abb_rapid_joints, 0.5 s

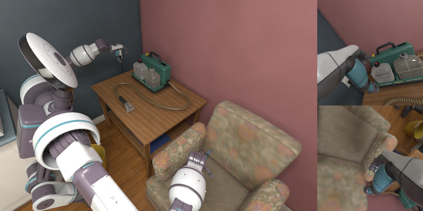R joints 54 82 -45 111 -102 34 37, 701 -467 850, 95 10 -30, -32 40 -86, 62, tips 21 17 154, 29 99 155, 6 100 155. L joints 44 73 0 105 48 -58 38, 753 619 1072, 37 4 -93, -88 -29 -37, 94, tips 22 -2 153, 30 -116 154, 6 -115 154. Torso joints 421. Base. Camera 122 -728 1797, 45 58 -68, 79 -61 0
T_ROB_R: MoveAbsJ [54.2,82.2,-45.2,111.3,-102.2,34.3,36.6], vmax, fine, tool0;
T_ROB_R: g_MoveTo 62.3;
T_ROB_R: Set_thumb [20.8,16.7,153.7];
T_ROB_R: Set_index [29.3,99.1,155.2];
T_ROB_R: Set_middle [5.7,99.6,154.7];
T_ROB_L: MoveAbsJ [43.8,73.1,0.2,104.7,47.9,-57.5,37.8], vmax, fine, tool0;
T_ROB_L: g_MoveTo 93.8;
T_ROB_L: Set_thumb [22.0,-1.5,153.2];
T_ROB_L: Set_index [30.0,-116.1,154.2];
T_ROB_L: Set_middle [5.6,-115.2,154.2];
Set_torso [420.6];
Set_base [0.0,0.0,0.0];

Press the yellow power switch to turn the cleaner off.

T_ROB_R: MoveAbsJ [54.3,82.1,-45.2,111.3,-102.3,34.3,36.7], vmax, fine, tool0;
T_ROB_R: g_MoveTo 62.6;
T_ROB_R: Set_thumb [20.9,16.8,153.7];
T_ROB_R: Set_index [29.3,99.5,155.2];
T_ROB_R: Set_middle [5.9,100.0,154.3];
T_ROB_L: MoveAbsJ [43.7,73.2,0.3,104.7,48.3,-57.6,37.6], vmax, fine, tool0;
T_ROB_L: g_MoveTo 118.5;
T_ROB_L: Set_thumb [21.4,14.0,151.9];
T_ROB_L: Set_index [30.1,-129.6,153.7];
T_ROB_L: Set_middle [5.6,-129.3,154.3];
Set_base [0.0,-0.1,0.0];
